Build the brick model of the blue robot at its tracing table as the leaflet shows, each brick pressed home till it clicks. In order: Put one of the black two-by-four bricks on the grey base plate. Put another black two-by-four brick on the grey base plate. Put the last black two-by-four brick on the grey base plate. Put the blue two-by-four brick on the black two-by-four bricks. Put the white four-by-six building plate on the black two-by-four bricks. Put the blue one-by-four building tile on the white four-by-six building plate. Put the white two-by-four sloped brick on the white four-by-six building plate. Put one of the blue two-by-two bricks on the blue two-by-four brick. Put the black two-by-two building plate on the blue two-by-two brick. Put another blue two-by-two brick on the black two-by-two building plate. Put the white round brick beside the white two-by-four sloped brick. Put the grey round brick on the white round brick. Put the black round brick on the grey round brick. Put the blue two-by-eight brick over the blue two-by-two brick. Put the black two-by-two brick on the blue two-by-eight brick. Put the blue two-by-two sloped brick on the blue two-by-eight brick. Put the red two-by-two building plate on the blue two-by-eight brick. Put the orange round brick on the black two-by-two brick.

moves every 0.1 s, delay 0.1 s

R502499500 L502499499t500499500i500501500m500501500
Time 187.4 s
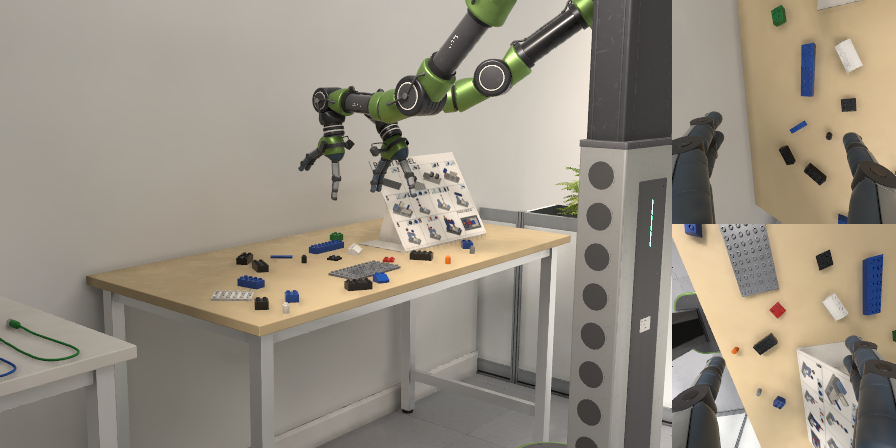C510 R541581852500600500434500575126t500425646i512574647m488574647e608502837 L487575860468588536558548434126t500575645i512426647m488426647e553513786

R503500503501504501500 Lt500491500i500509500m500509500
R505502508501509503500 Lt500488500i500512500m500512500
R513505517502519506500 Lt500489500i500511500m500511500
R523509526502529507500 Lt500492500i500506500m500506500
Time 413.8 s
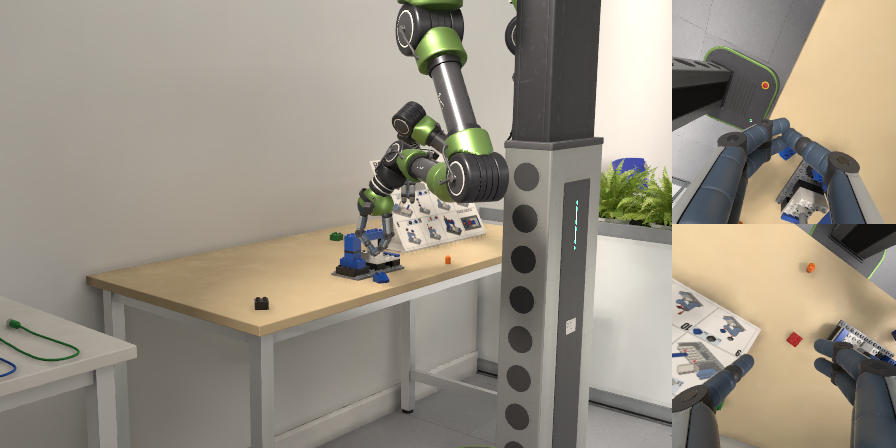C510 R551586855500600499487499401065t500458645i512540646m488541647e620570810 L522606761500600500407500538000t500506644i512497646m488497646e569551674

B495538519
B493545522
B492551525
B491556527
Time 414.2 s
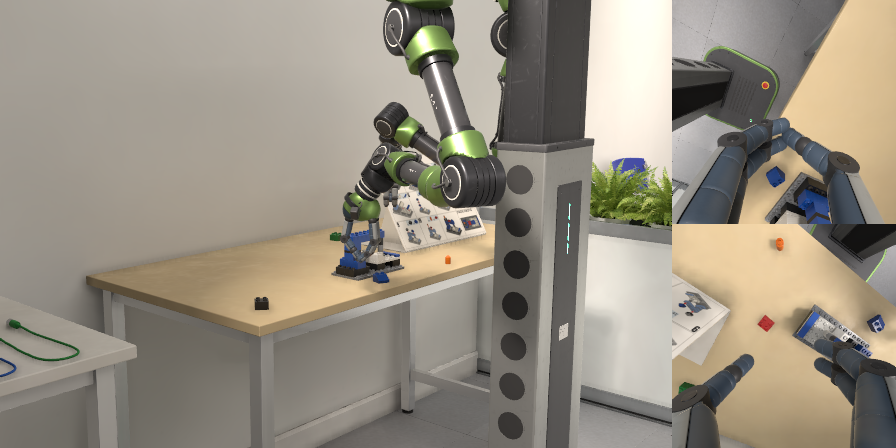C510 R535586838500600499493499400065t500458645i512540646m488541646e608570799 L512606743500600500405500532000t500506644i512497646m488497646e564551660

B491560530
B490565532
B490568534
B489570535
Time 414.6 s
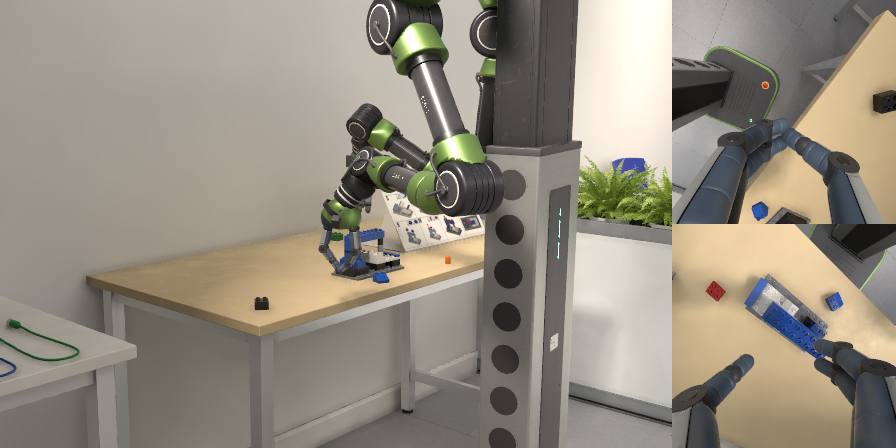C510 R514586810500600499502499400065t500458645i512540646m488541646e591570778 L499606713500600500403500524000t500506644i512497646m488497646e559551637

B489571535
B489571535
B489570535
B489568534
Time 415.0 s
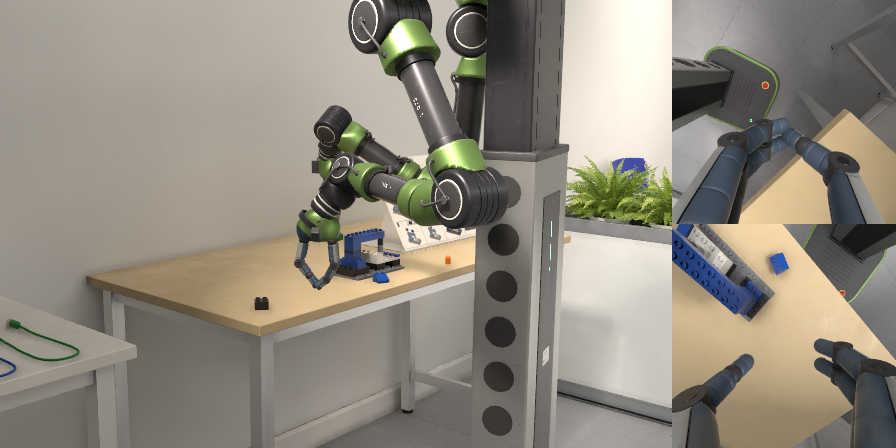C510 R493586776500600500512500401065t500458645i512540646m488541647e573570752 L488606678500600500401500514000t500506644i512497646m488497646e555551608

B490566532
B491563531
B491559529
B492554527
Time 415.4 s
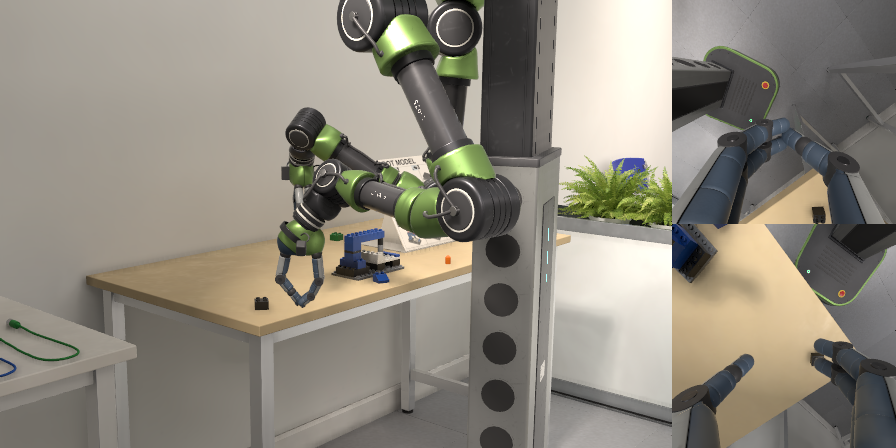C510 R476586742500600500521500402065t500458645i512540646m488541647e558570726 L480606645500600500400500505000t500506644i512497646m488497646e554551581

B493548523
B494541520
B495534517
B496527514
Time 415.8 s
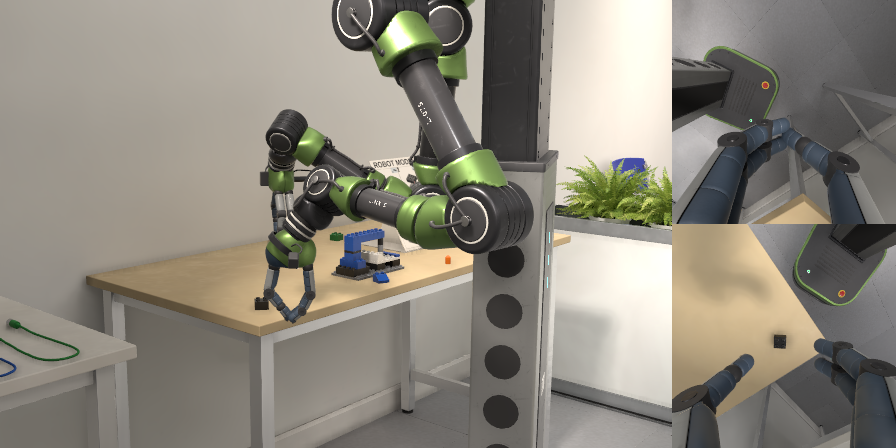C510 R467586718500600500527500404065t500458645i512540646m488541646e549570706 L477606621500600500400500498000t500506644i512497646m488497646e554551561

B497519510
B499511505
hold
hold
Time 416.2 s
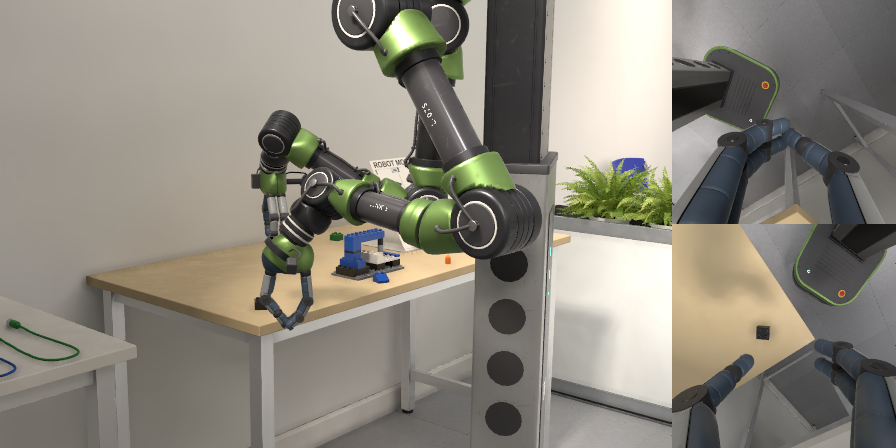C510 R464586709500600500530500404065t500458645i512540646m488541646e545570697 L477606612500600500400500496000t500506644i512497646m488497646e555551552

hold
hold
hold
R496509502500502500500
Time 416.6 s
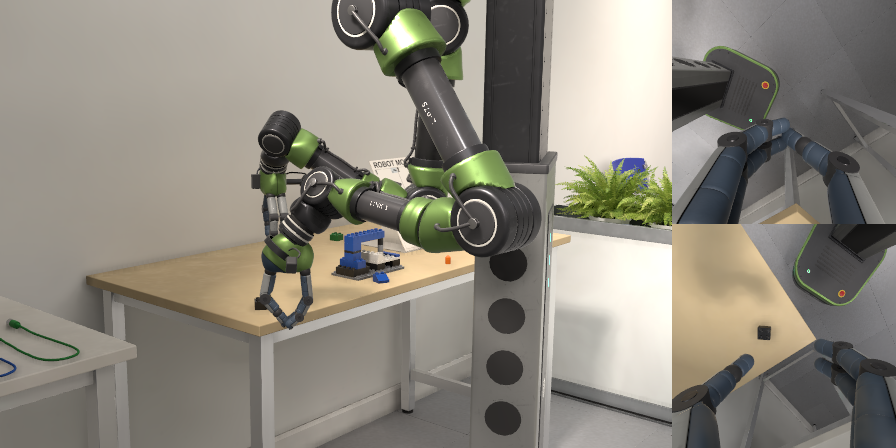C510 R464586710500600500530500404065t500458645i512540646m488541646e545570697 L476606613500600500400500496000t500506644i512497646m488497646e555551553

R492520507501504500500
R486537515501507500500
R482550521501510500500
R483559523500511500500
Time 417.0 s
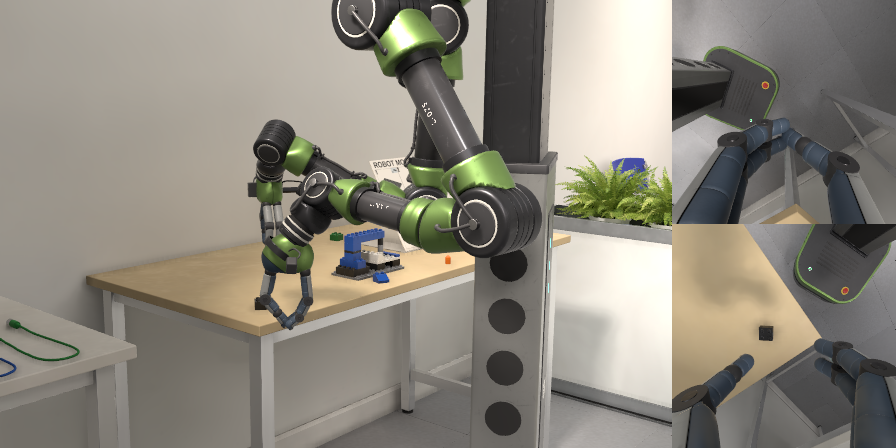C510 R461593712501600500525500403065t500458645i512540646m488541646e545570697 L476606612500600500400500496000t500506644i512497646m488497646e555551553

R485561522500511501500
R490553519500509501500
R494541515500507501500
R498525509500505501500
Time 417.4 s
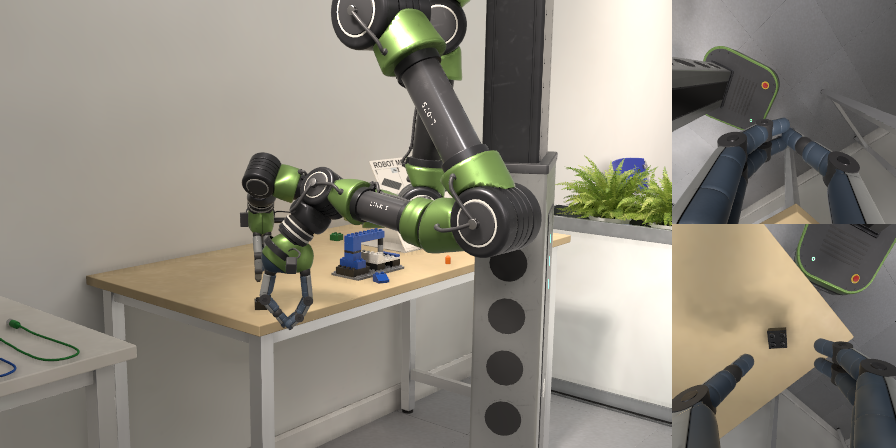C510 R456612719501600500514500401065t500458645i512540646m488541646e543570698 L476606613500600500400500496000t500506644i512497646m488497646e555551552

hold
R501505502
hold
hold
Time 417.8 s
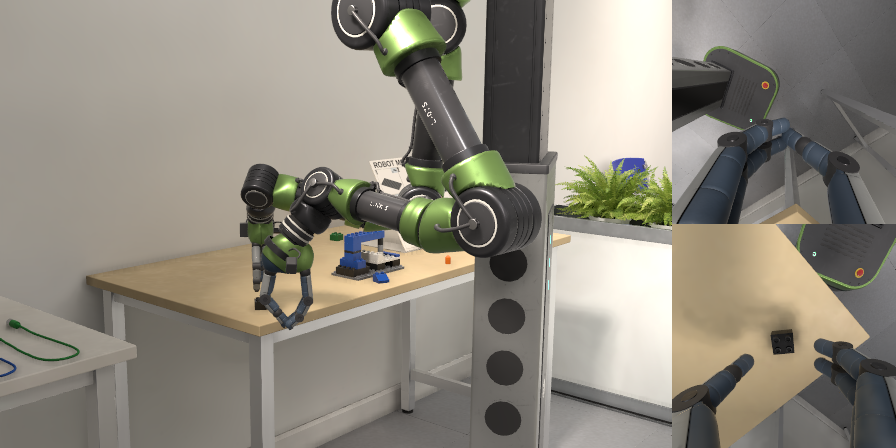C510 R456615720500600500511500401065t500458645i512540646m488541646e543570698 L476606613500600500400500496000t500506644i512497646m488497646e555551552

hold
R500506500500499500500t500504500i500496500m500496500
R500512500t500505500i500495500m500495500
R500519501t500505500i500495500m500495500
R501522501500499500500t500505500i500495500m500495500
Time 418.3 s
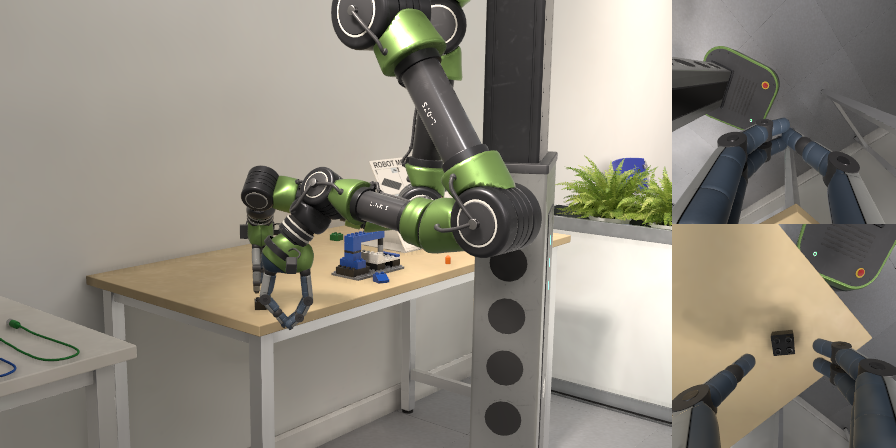C510 R456616721500600500512500401060t500461645i512538646m488538647e543570698 L476606613500600500400500496000t500506644i512497646m488497646e555551553

R501522501t500505500i500495500m500495500
R501519500t500505500i500495500m500495500
R501514500t500505500i500495500m500495500
R501509500t500505500i500495500m500495500
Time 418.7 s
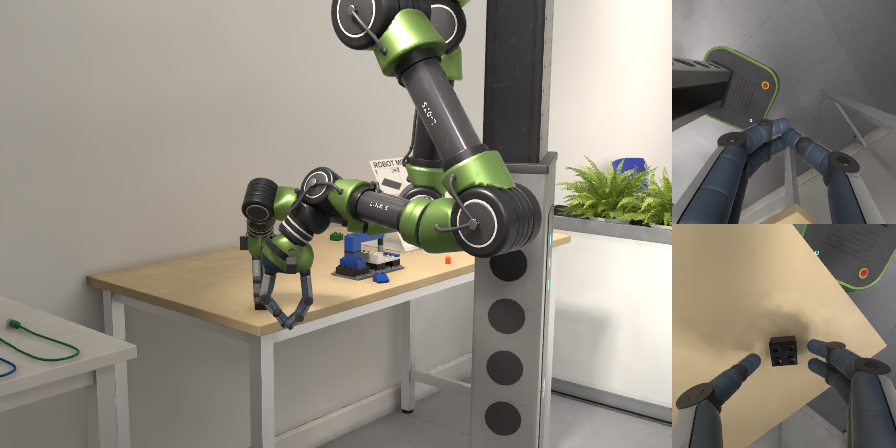C510 R456624721500600500512500401048t500467645i512532646m488532647e544570698 L476606613500600500400500496000t500506644i512497646m488497646e555551553

R501505500t500505500i500495500m500495500
R500502500t500505500i500495500m500495500
Rt500505500i500495500m500495500
Rt500505500i500495500m500495500
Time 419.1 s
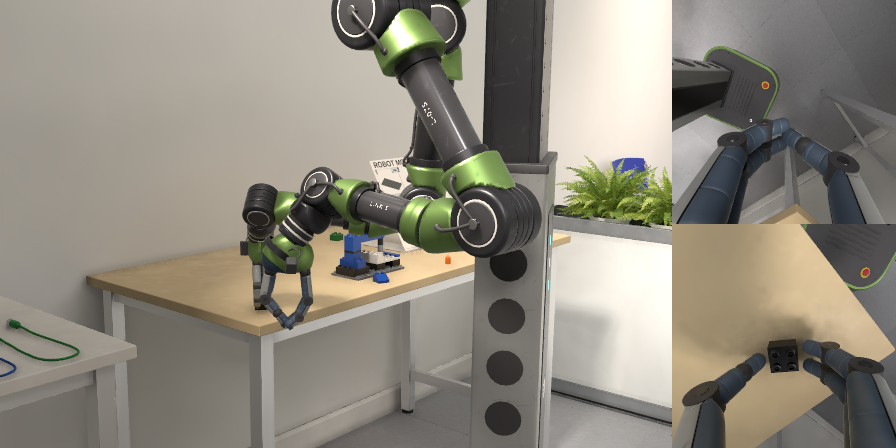C510 R456625721500600500512500401038t500472645i512527646m488527647e544570698 L476606613500600500400500496000t500506644i512497646m488497646e555551553

Rt500505500i500495500m500495500
Rt500505500i500495500m500495500
Rt500499500i500499500m500498500
Rt500510497i500492498m500492498
Rt500521491i500484494m500484494
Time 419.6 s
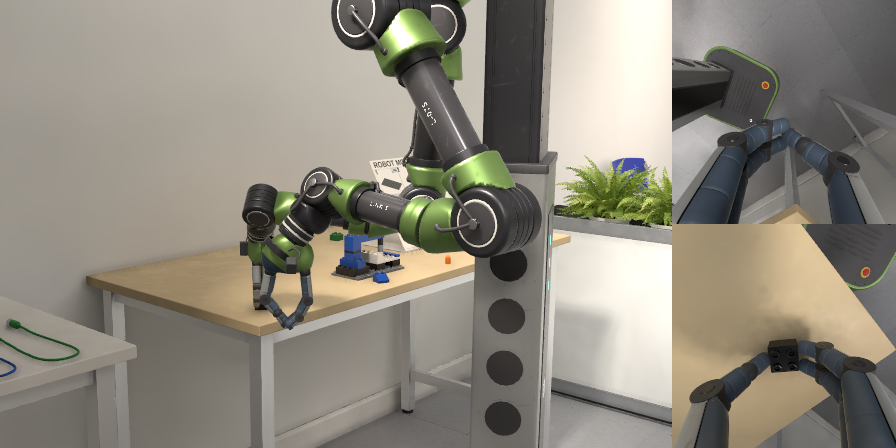C510 R456625721500600500512500401029t500476646i512523647m488523647e544570698 L476606613500600500400500496000t500506644i512497646m488497646e555551553

Rt500530486i500478491m500478491
Rm500478491
Ri500477491m500477491
R502498501
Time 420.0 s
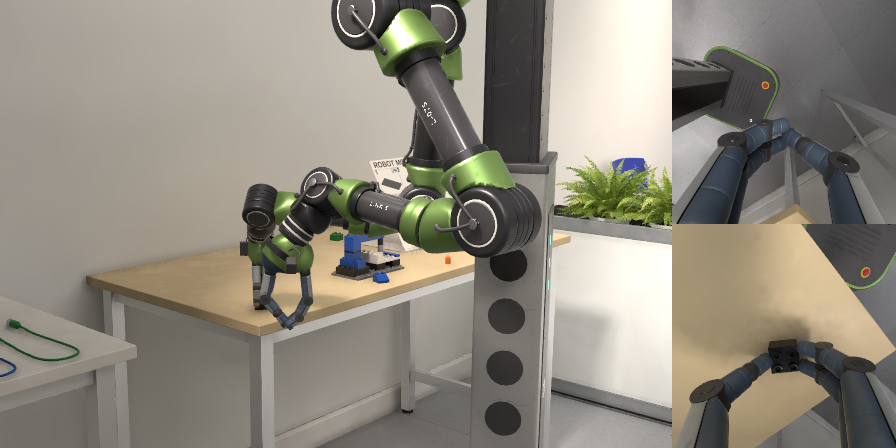C510 R456626721500600500512500401025t500479644i512522646m488522646e544570698 L476606613500600500400500496000t500506644i512497646m488497646e555551553

R506487505500501500500
R513475513500504500500
R525465528500509501500
R536460543499514500500
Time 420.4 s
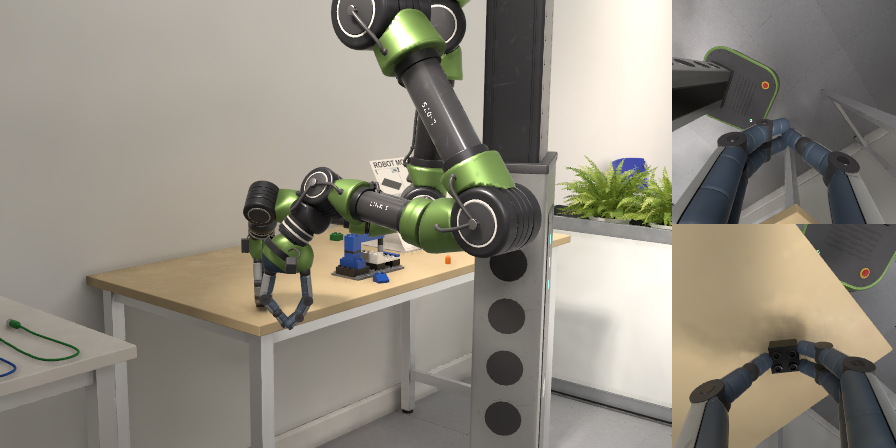C510 R457623722500600500512500401025t500479644i512522646m488522646e545570698 L476606613500600500400500496000t500506644i512497646m488497646e555551553

R544459555499518500500
R546460562499520500500
R547462565500522500500
R547464567500523499500
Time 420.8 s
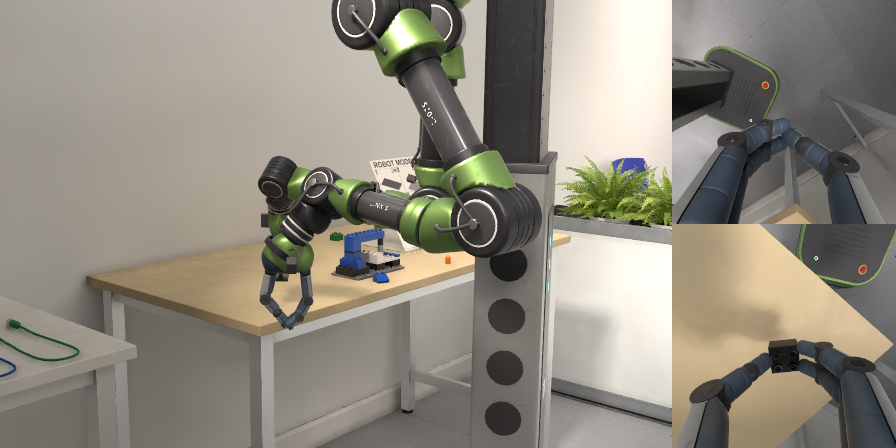C510 R468611736499600499495499400025t500479644i512522646m488522646e550570697 L477606613500600500400500496000t500506644i512497646m488497646e555551553

R547465568500524499500
R547466569500524499500
R547468569500525500500
R548470570500525500500
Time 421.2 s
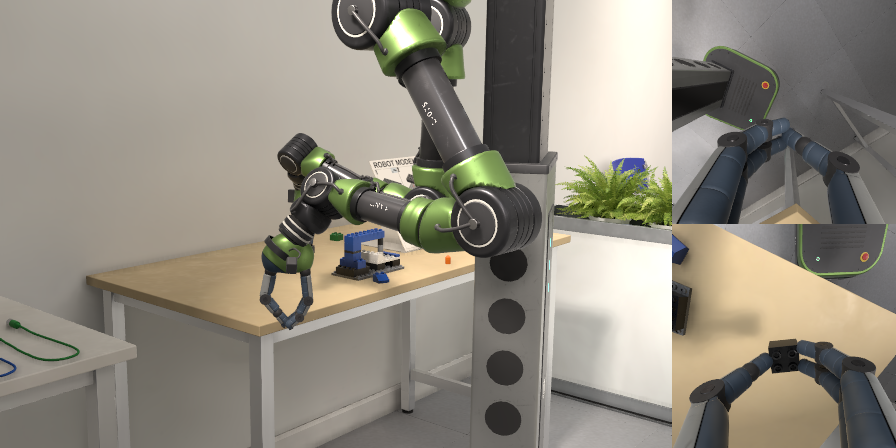C510 R483600756499600498471498404025t500479644i512522646m488522646e548570698 L476606613500600500400500496000t500506644i512497646m488497646e555551553

R548474571500524500500
R548479573500523499500
R547488573500522499500
R544498571500520499500
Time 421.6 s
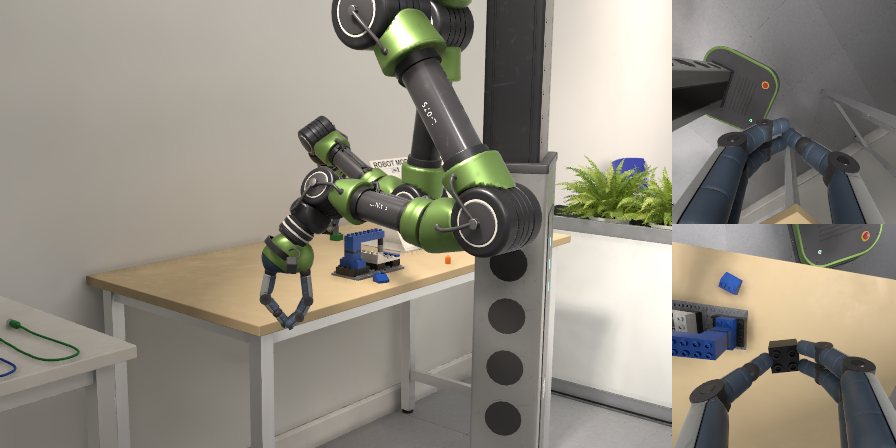C510 R497592778498600498448497415025t500479644i512522646m488522646e542569705 L476606613500600500400500496000t500506644i512497646m488497646e555551553

R534511557500516500500
R523519541500511500500
R513518523t500526488
R506511511
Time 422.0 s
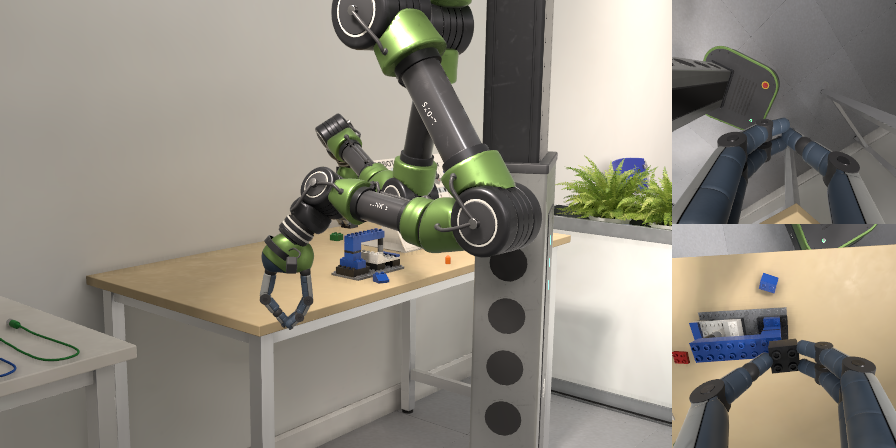C510 R508593796497600497433496426025t500479644i512522646m488522646e539567715 L477606613500600500400500496000t500506644i512497646m488497646e555551553

hold
hold
hold
R500502500
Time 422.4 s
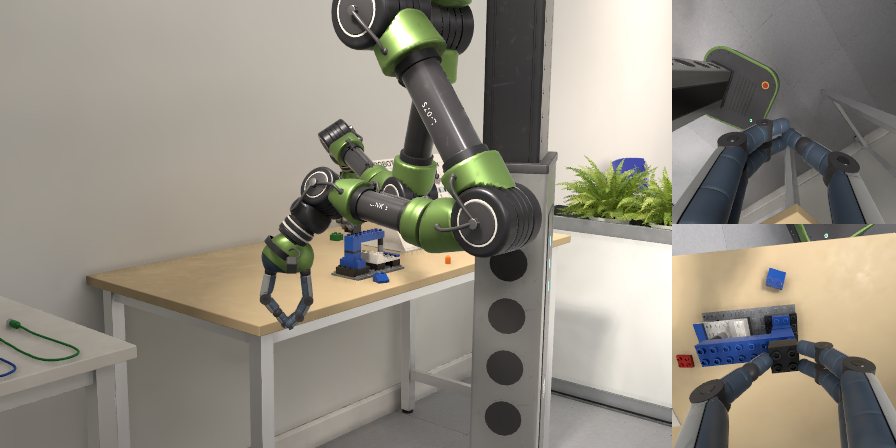C510 R510596799497600497432496427025t500479644i512522646m488522646e539567717 L476606613500600500400500496000t500506644i512497646m488497646e555551553

R500504500
R501505500499500501500
R501505500
R501505500
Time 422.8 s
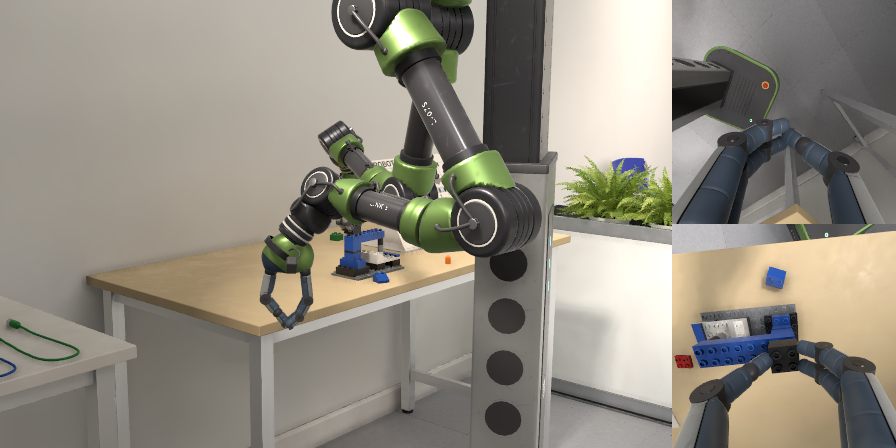C510 R510597799497600497432496427025t500479644i512522646m488522646e539567716 L476606613500600500400500496000t500506644i512497646m488497646e555551553

R500507499500500500500
R500508499
R501511499
R501513499
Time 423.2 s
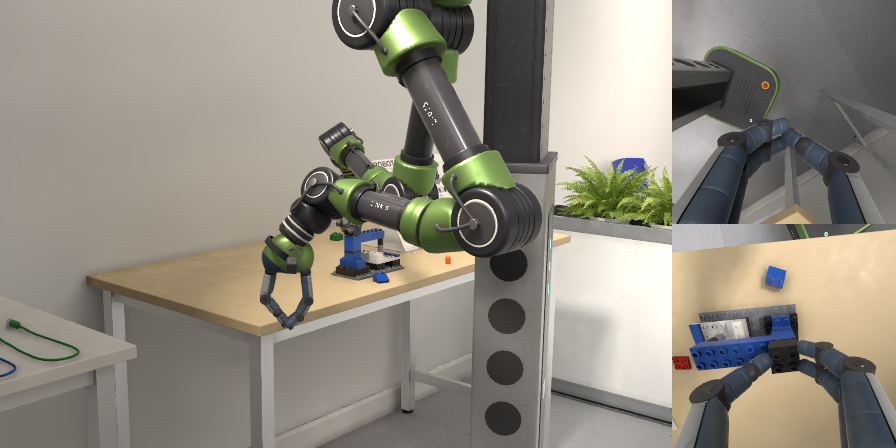C510 R510598799497600497431496427025t500480644i512522646m488522646e539567716 L477606612500600500400500496000t500506644i512497646m488497646e555551553

R501513499t500525489i500476490m500476490
R501513499
R501512499t500527488i500478492m500477492
R500507499
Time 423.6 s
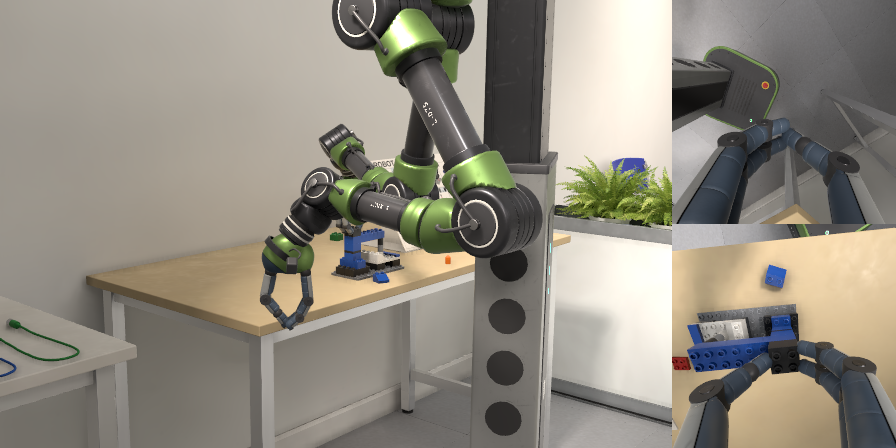C510 R510599799497600498432496427025t500479644i512521646m488521646e539567716 L477606612500600500400500496000t500506644i512497646m488497646e555551553

R500503499
R500502499
hold
hold
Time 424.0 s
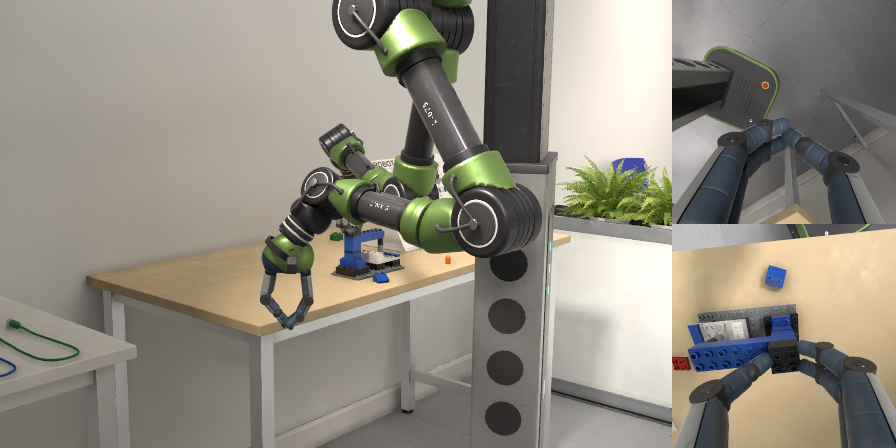C510 R510599800497600497431496427025t500480644i512522646m488522646e539567716 L477606613500600500400500496000t500506644i512497646m488497646e555551553

hold
R500501499t500520492i500483494m500482494
R500499499t500507498i500494499m500494499
Rt500499500i500501500m500501500
R500498499t500498500i500502500m500502500
R500494499t500497500i500503500m500503500
R501487499t500497500i500504500m500504500
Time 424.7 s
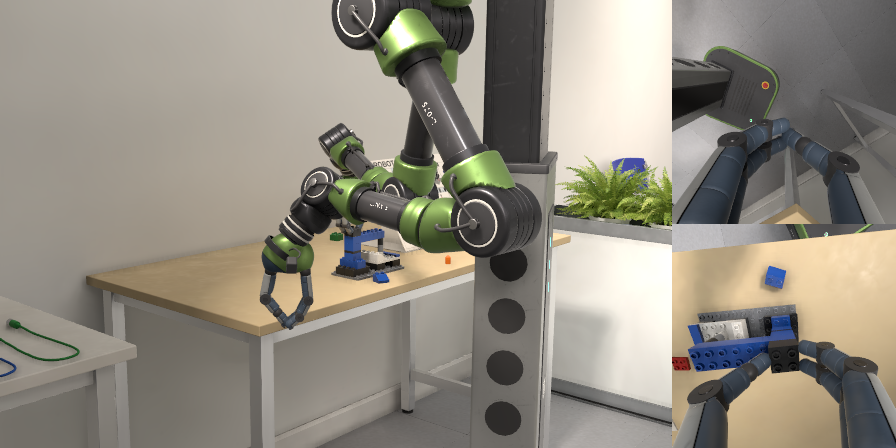C510 R510598799497600497431495427029t500477644i512524646m488523647e539567716 L477606613500600500400500496000t500506644i512497646m488497646e555551553

R503475498500501500500t500487501i500512500m500512500
R507466494501503500500t500483501i500515500m500516500
R521469482501511499500i500513500
R535481469502519498500
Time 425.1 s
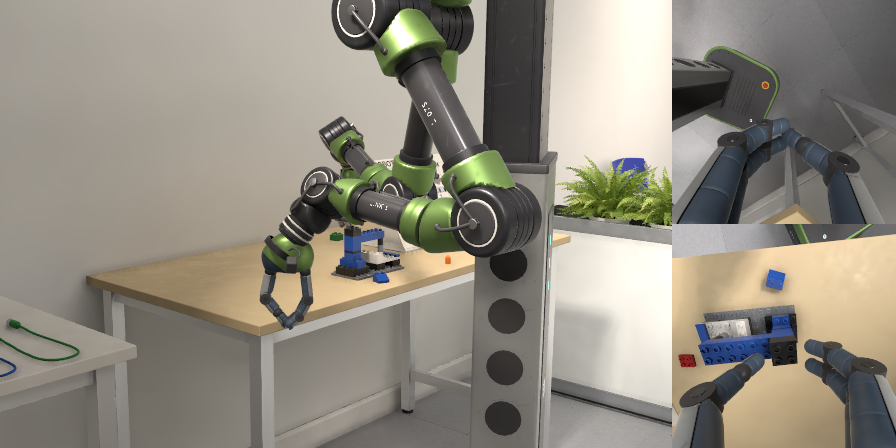C510 R510593799497600497431496428049t500467645i512533646m488533647e539567717 L476606613500600500400500496000t500506644i512497646m488497646e555551553

R544508461502524497500
R544534461502524497500
R534557469501519497500t500499500
R523569479501512498500
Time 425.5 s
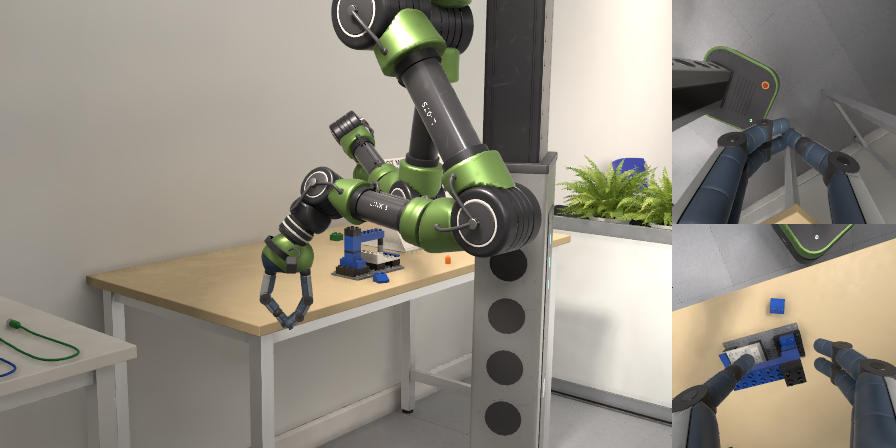C510 R521592789499600500417499444065t500459645i512540646m488541647e544569709 L477606613500600500400500496000t500506644i512497646m488497646e555551553

R513567488500507499500
R506557494
R503537497
R501520499
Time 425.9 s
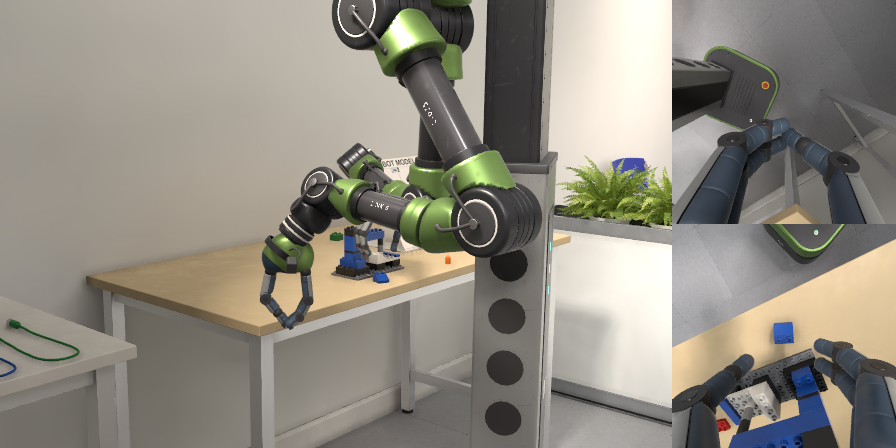C510 R527612784500600500412500453065t500458645i512540646m488541647e548570699 L477606613500600500400500496000t500506644i512497646m488497646e555551553

hold
hold
hold
hold
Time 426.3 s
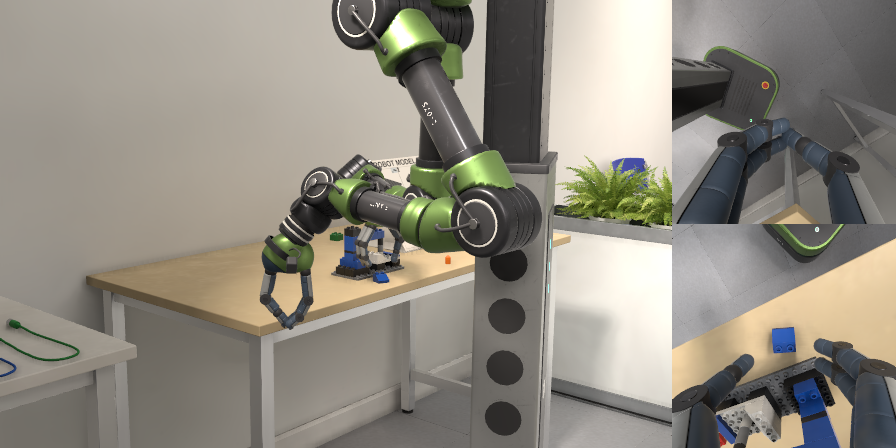C510 R527617784500600500411500454065t500458645i512540646m488541647e549570699 L477606613500600500400500496000t500506644i512497646m488497646e555551553

hold
hold
R500500499
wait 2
R500506499t500505500i500495500m500495500
R501512498
R501519498t500505500i500495500m500495500
R501522498500501500500t500505500i500495500m500495500
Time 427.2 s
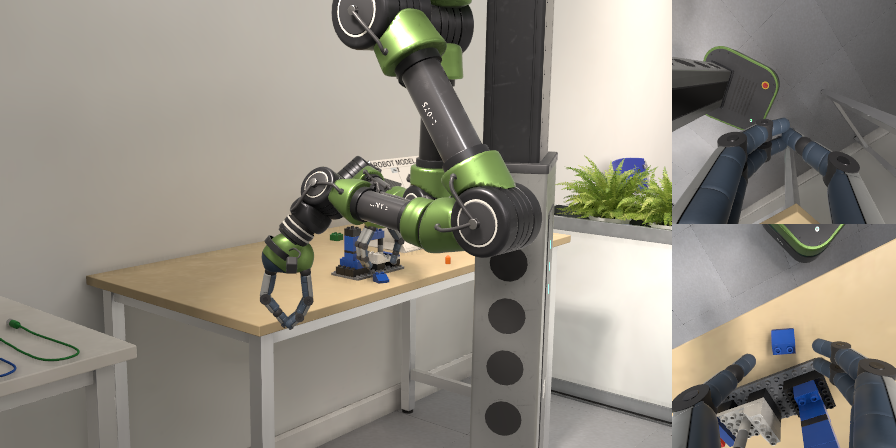C510 R527618784500600500411500454059t500461645i512538646m488538647e549570698 L477606613500600500400500496000t500506644i512497646m488497646e555551553

R501522499t500505500i500495500m500495500
R501519499t500505500i500495500m500495500
R500514499t500505500i500495500m500495500
R500510499t500505500i500495500m500495500
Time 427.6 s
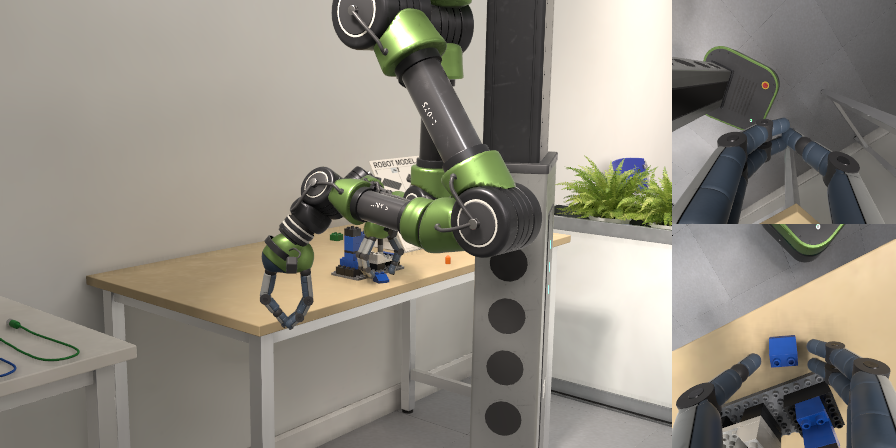C510 R527625783500600500411500454049t500467645i512532647m488533647e549570698 L477606613500600500400500496000t500506644i512497646m488497646e555551553

Rt500505500i500495500m500495500
Rt500505500i500495500m500495500
Rt500505500i500495500m500495500
Rt500505500i500495500m500495500
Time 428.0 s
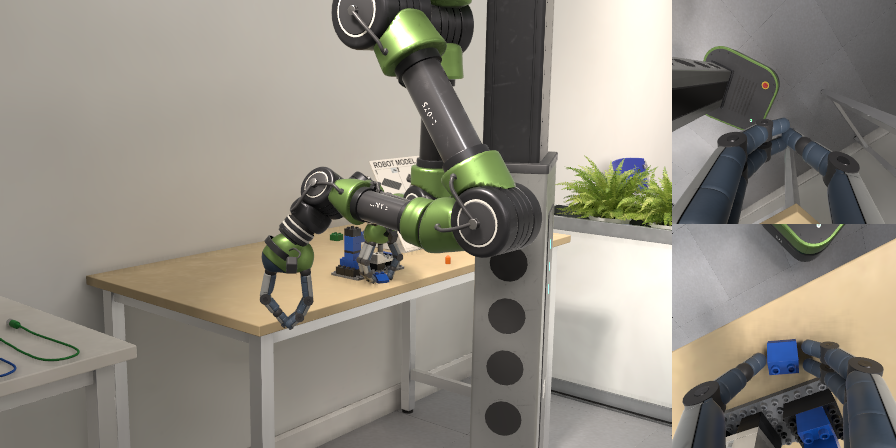C510 R527627783500600500411500454037t500472645i512527646m488527647e549570698 L477606613500600500400500496000t500506644i512497646m488497646e555551553

Rt500505500i500495500m500495500
Rt500505500i500495500m500495500
Rt500499500i500499500m500498500
R501500500t500510496i500492497m500492497
Rt500521491i500484494m500483494
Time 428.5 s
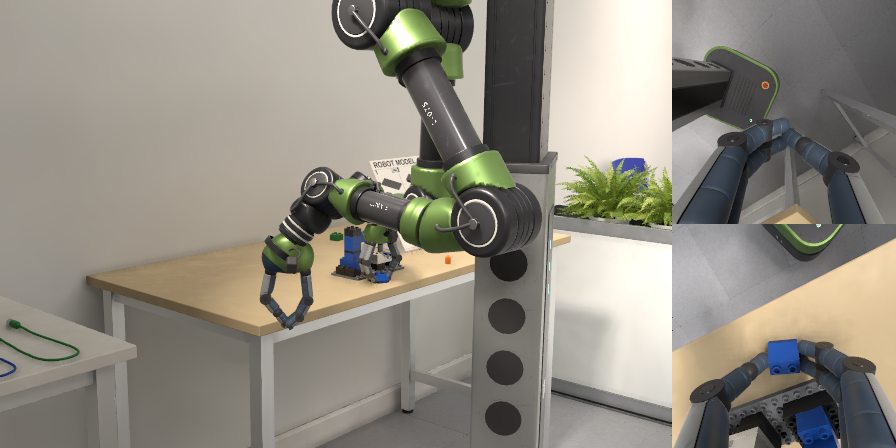C510 R527627783500600500411500454029t500477646i512523647m488523647e549570698 L477606613500600500400500496000t500506644i512497646m488497646e555551553

Rt500530486i500478491m500477491
Rt500528487
Ri500478491
R500496500t500526488
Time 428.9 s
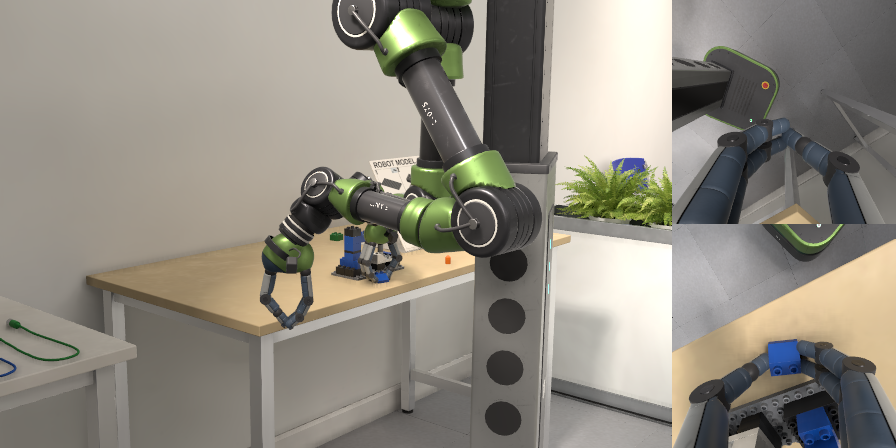C510 R527627783500600500411500454025t500479644i512521646m488522646e549570698 L477606613500600500400500496000t500506644i512497646m488497646e555551553

R502481501
R505462502500503500500
R512445504500512500500
R519436509501522500500
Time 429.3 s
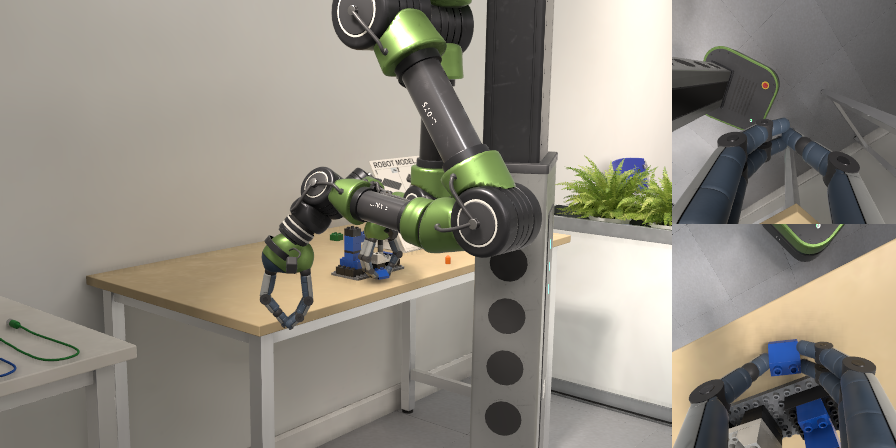C510 R528623783500600500411500455025t500479644i512521646m488522646e549570698 L477606613500600500400500496000t500506644i512497646m488497646e555551553

R523440525506530501500
R524448542513534503500
R524459556518535504500
R525467564522535505500
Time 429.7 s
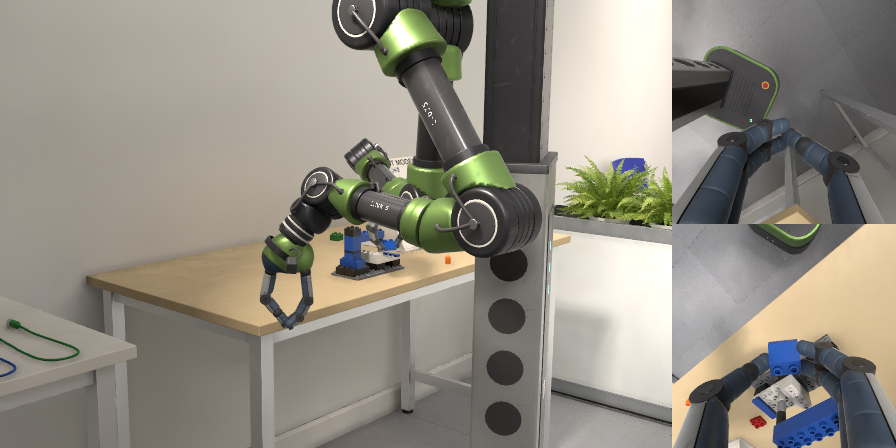C510 R535603792499600508401501484025t500479644i512521646m488522646e546569708 L477606613500600500400500496000t500506644i512497646m488497646e555551553

R525473566523535507500
R525476565524536509500
R523479561524536512500
R521482557524537516500
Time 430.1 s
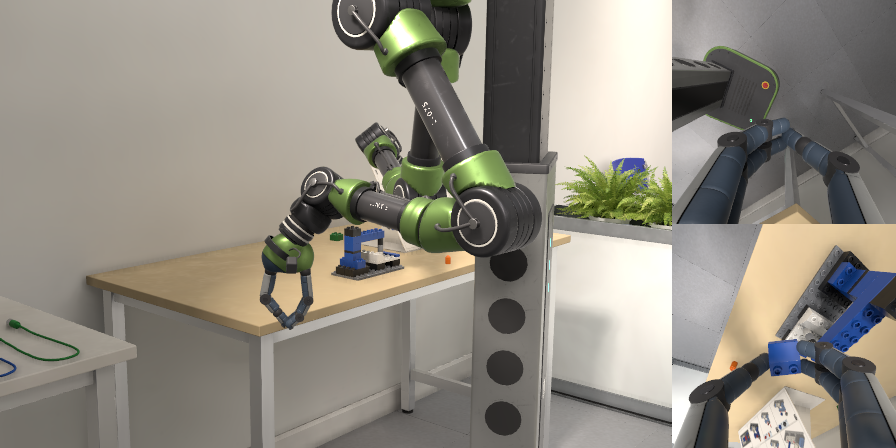C510 R541596810499596529401494516025t500479644i512521646m488522646e544568717 L477606613500600500400500496000t500506644i512497646m488497646e555551553

R517485551523537520500
R513487546521537523500
R508488540519537526500
R504489536517537528500
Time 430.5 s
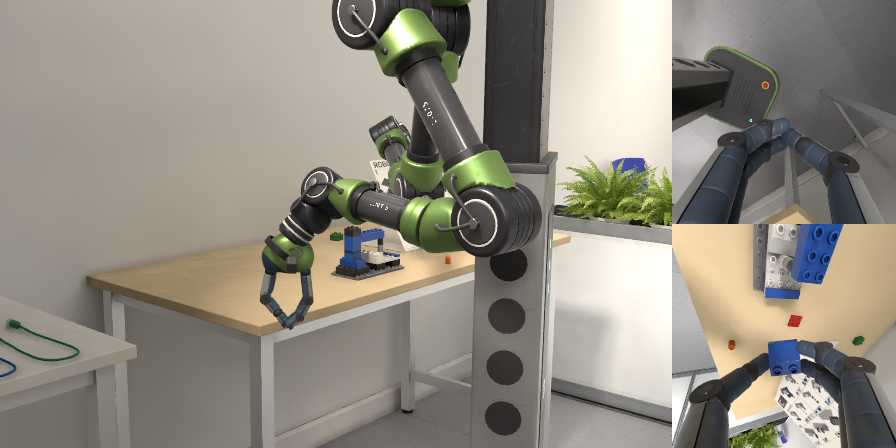C510 R547590829498584554421465551025t500479644i512521646m488522646e546565728 L477606613500600500400500496000t500506644i512497646m488497646e555551553

R500490530515537529500
R497491525512537531500
R495492519509536532500
R493493515506536533500
